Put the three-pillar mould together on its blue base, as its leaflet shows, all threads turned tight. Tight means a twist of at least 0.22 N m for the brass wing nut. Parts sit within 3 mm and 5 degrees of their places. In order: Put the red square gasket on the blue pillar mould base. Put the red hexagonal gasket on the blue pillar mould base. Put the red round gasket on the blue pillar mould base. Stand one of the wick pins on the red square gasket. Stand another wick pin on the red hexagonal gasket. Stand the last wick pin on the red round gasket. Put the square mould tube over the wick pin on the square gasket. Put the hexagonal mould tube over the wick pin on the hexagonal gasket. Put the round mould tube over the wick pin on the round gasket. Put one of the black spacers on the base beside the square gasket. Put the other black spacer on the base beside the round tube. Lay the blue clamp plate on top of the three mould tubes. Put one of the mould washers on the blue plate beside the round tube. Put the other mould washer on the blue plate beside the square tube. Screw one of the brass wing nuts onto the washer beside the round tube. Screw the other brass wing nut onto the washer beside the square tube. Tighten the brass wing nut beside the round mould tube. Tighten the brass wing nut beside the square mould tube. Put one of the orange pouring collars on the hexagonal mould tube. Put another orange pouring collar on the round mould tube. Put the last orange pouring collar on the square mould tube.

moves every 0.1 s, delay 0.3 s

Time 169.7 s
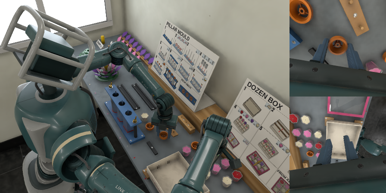C542 R548693374500600500434500425028e508652312 L517741454501600501596500472041e466656501

L458448536e454464538
L454452539
L454459538
L460477533
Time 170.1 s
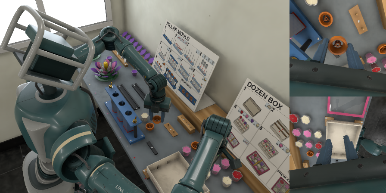C542 R548693374500600500434500425028e508652312 L507721463501600501596499472041e455643512

L468494526
L478505518
L487509511
L494507505
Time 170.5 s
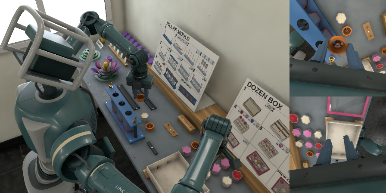C542 R548693374500600500434500425028e508652312 L489704478501600500596499472041e434634527

hold
hold
L496500501
L491500501
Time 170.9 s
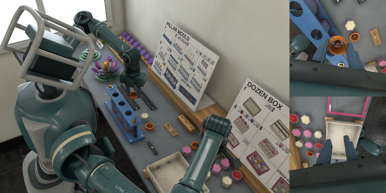C542 R548693374500600500434500425028e508652312 L482706484500600501596500472041e427636532

L484500501e486497505
L478500501
L474500502500500500500
L475500502
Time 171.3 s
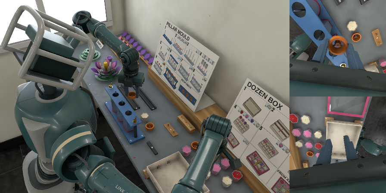C542 R548693374500600500434500425028e508652312 L480706484500600501596500472041e425636532

L482501501500500500500
L490503501
L495507500
L498510500
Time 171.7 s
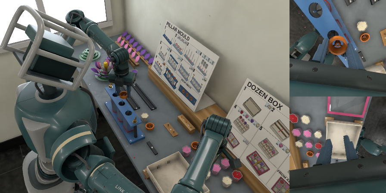C542 R548693374500600500434500425028e508652312 L469706485501600501596500472041e417636535

L500510500
L500509500
L499509501
L499510501
